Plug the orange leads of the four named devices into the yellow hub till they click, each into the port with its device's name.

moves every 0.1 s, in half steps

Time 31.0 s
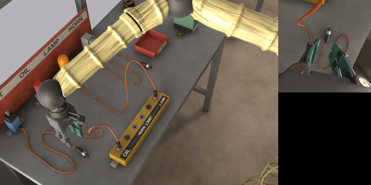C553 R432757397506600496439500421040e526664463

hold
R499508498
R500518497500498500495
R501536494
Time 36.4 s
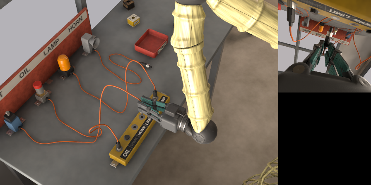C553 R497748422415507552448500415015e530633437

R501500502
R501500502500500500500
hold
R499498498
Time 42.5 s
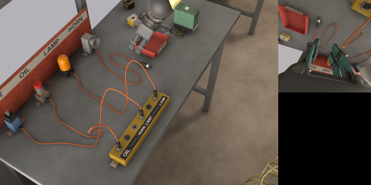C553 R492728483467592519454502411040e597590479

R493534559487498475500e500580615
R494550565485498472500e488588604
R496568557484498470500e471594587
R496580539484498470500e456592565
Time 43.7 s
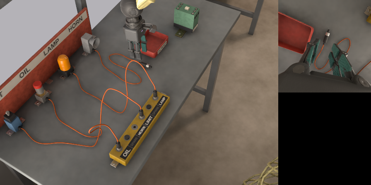C553 R491757499506600497457500410040e582626510

hold
R500512500
R498526501500502500490
R500544503500506500500
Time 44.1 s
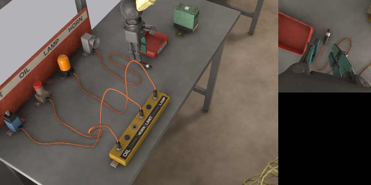C553 R491760499506600497456500410036e581628510

R500554503501506502488e475520496
R500548500
R499532498500502500500
R502518499
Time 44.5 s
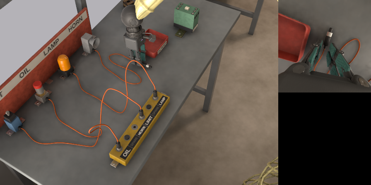C553 R490770500506600497453500412025e576633510

R500510500
R500504500
hold
R502498499501500502475
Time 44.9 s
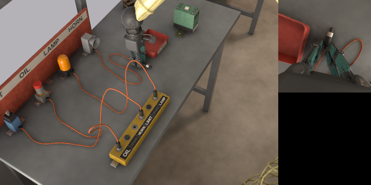C553 R490772500506600497453500412025e576633510

hold
hold
hold
hold
hold
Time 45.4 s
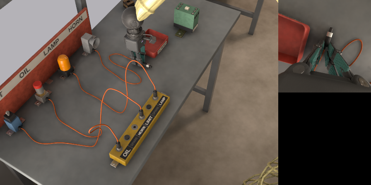C553 R490772500506600497453500412015e576633510

R500482497502500503500
R500460497505500507500e518466490
R502432496509500513500e533442481
R504412495513500518500e548426478
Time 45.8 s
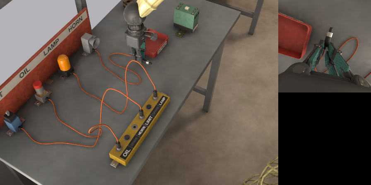C553 R490764500500600501453500412015e581626508

R505400494512502521500e556420472
R504394495512502521500e561418465
R505394497512500521500e563420461
R505396494513500522500e561422455
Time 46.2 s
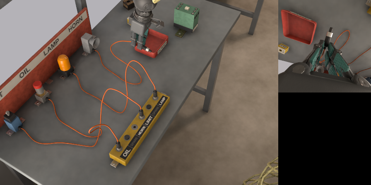C553 R492741499483598510453501412015e594608501

R504398485513502522500e556422444
R502400472513502522500e548422429
R497410451515500521500e530418408
R492424430516500523500e513420383
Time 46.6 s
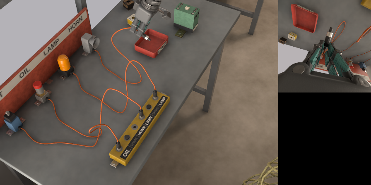C553 R492720493466592520452501412015e605590485

R489448415514502524500e498432379
R490466406513502522500e488448386
R490482409512500521500e485464406
R492492415511500522500e490488458
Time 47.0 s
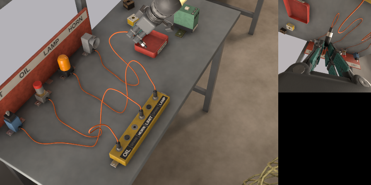C553 R490711474451582530451503413015e603578460

R492494413511500522500e493502500
R490492406512500524500e483506500
R489490398513502525500e468506483
R488490393514502527500e457506467
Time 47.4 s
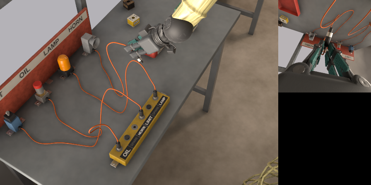C553 R489710453438569538450502414015e598579457

R490492395514500527500e449504448
R491496396513500525500e442506431
R492506398514500524500e433510415
R493520400514500524500
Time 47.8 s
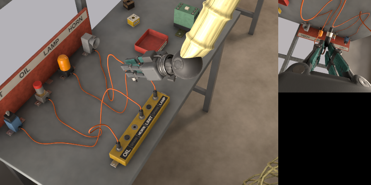C553 R487709430427551544449502414015e586580442

R496540410514500524500
R499566430514502524500
R504586453516502526500
R508598473516500526500
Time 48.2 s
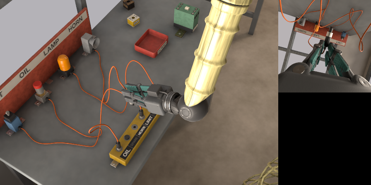C553 R487723414419532550448501415015e563592418

R513600484514500524500e383614414
R516594491514500524500e393622421
R514580495512500521500
R508558494508502514500
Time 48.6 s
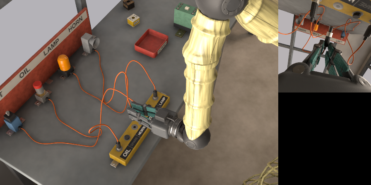C553 R489743411415512551448501414015e540617400

R508536497506502508500
hold
R500502500
hold
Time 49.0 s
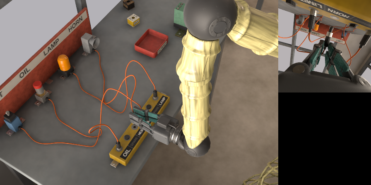C553 R490748411415507552448501415015e536624396

R500500500
hold
hold
R501500502
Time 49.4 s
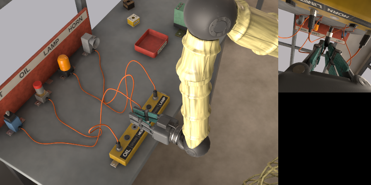C553 R490748411415507552448501415015e536624397

hold
hold
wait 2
R500506500
R500514500
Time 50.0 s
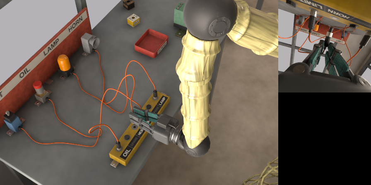C553 R490748411415507552448501415015e535625397

R500518500
R500520500
R502518499e485522513
R500514500e484520526
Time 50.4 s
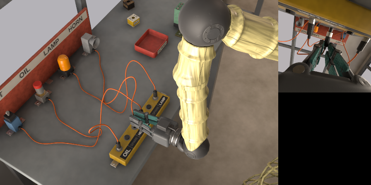C553 R490753411415507552448501415015e532629397

R500512503e486518529
R501510502e488518528
Re492510520
R502502499500500500500
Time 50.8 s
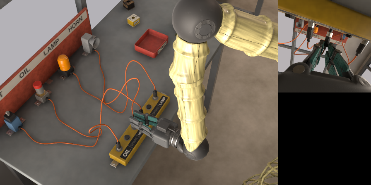C553 R490754411415507552448501415015e530632403

hold
hold
R500506500
R500510500
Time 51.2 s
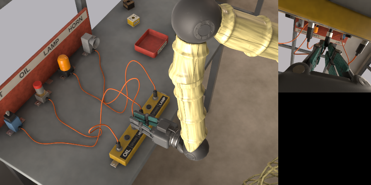C553 R490755411415506552448500415015e529633403

R500512500
R500514500
R500514500
R500514500
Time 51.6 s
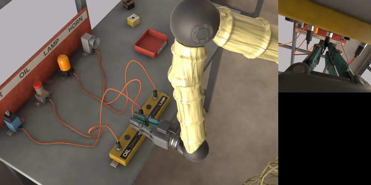C553 R490756411415506552448500415015e528635402

R500510500
hold
R500506500
R498502501
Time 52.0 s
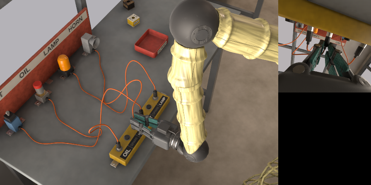C553 R490757411415505552448500415015e528635402

R498500501
R500498500
hold
hold
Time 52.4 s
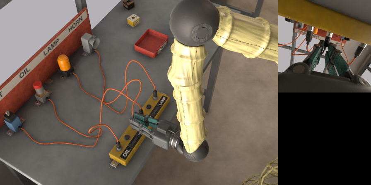C553 R490757411415507552448500415015e529634403

hold
R500498500500500500525
hold
hold
hold
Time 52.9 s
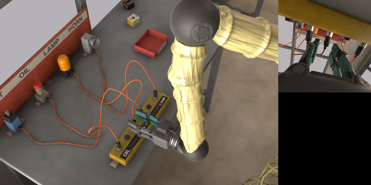C553 R490756411415507552448500415040e529634403

R502498499
R511496495497500495500
R521490488493500490500
R532480480490500482500
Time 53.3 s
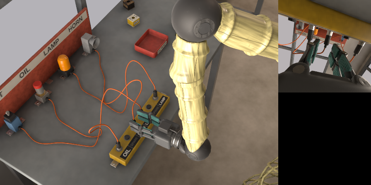C553 R492755410415511552448500415040e530631404

R540470474484500474523
R539456475481500469500
R534446479481500469540
R526440484479500471540
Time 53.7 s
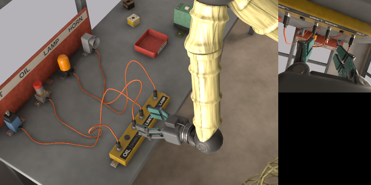C553 R501746405420535549448501415080e542612416

R516438488480500472532
R508448494485500479500e570438578
R503464498491500487500e546464555
R499482498
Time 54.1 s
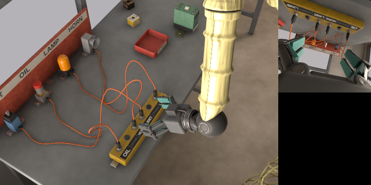C553 R504735403427552545447500415112e557598431

hold
R499500498
hold
hold
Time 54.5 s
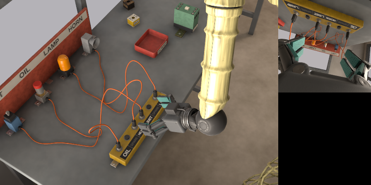C553 R503735403428553545447500415112e557597432

hold
hold
hold
hold
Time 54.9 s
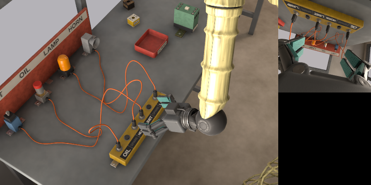C553 R503735403428553545447500415112e557597432

hold
hold
hold
hold
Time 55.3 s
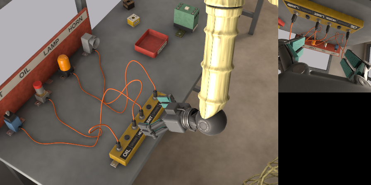C553 R503735403428553545447500415112e557597432

done
